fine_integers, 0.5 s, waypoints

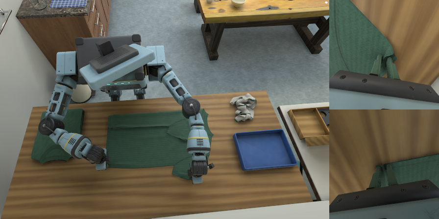R 550 -97 15, 0 1 -100, -100 -1 0, 16. L 667 410 14, 0 0 -100, 100 -1 0, 16. Base. Camera 858 216 1172, -49 5 -87, 9 100 1
55024,-9721,1483,-22217,22072,109,1626,66699,41009,1440,22279,22136,59,1606,0,0,0

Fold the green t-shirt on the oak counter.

54459,-9756,1264,-22185,22201,114,550,65926,41089,1150,22328,22172,-31,551,-8,-2,0
